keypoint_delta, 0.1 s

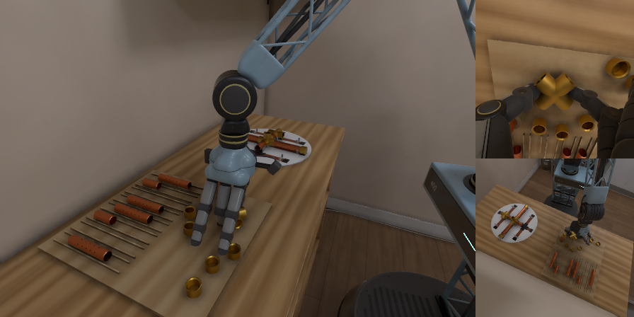R -11 403 489, -2 100 -3, -36 -3 -93, 44, tips 0 -35 176, 30 119 162, 0 32 178, -30 117 164. Base. Camera 437, 0 47 88, 100 -1 0

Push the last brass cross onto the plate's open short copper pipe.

R500498500494500486505501514t500519495i500492506m500474491r500493505 B500500500
